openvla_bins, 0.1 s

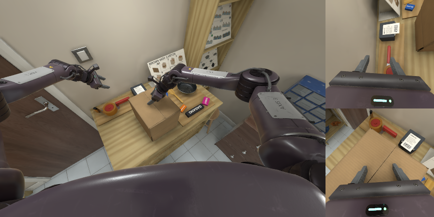R -79 -67 723, -56 36 75, 20 -82 54, 74. L -398 -177 755, 25 1 97, 50 86 -14, 61. Base. Head -6 56. Camera 1628, 0 -56 -83

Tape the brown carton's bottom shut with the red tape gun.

128 128 128 128 128 128 173 128 129 129 128 128 128 141 128 128 128 128 128
